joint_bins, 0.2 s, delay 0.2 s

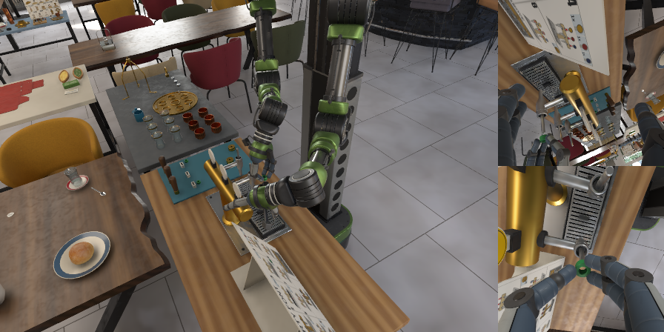R joints -56 26 82 -25 -80 -139, 448 239 265, -3 0 -100, -98 -22 3, 10, tips 0 -14 145, 12 13 147, -12 14 147. L joints 34 22 84 65 -91 133, 583 360 293, 7 -54 -84, 83 -44 35, 126, tips 0 75 146, 12 -74 147, -12 -74 147. Torso joints 755. Base. Camera 893 893 1003, -39 -65 -66, -82 57 -8

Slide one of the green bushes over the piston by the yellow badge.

128 128 125 128 130 129 0 128 128 128 128 128 128 128 128 128 128 128 128 128 128 128 255 128 128 128 128 128 128 128 128 128 128 128 128 128
